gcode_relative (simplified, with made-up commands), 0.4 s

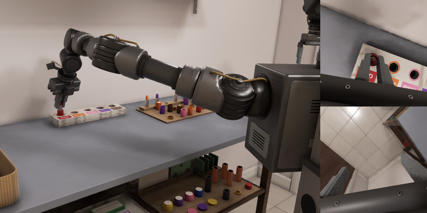R 572 -311 263, 0 0 -100, 0 100 0, 110. L 536 780 74, 32 25 -91, 62 -79 0, 15. Base. Camera -761 623 460, 94 -18 -29, -17 -98 5

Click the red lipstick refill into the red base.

T2 G91 G1 X0.4 Y0.1 Z-12.6 A0.0 B0.0 C0.0 S0.0
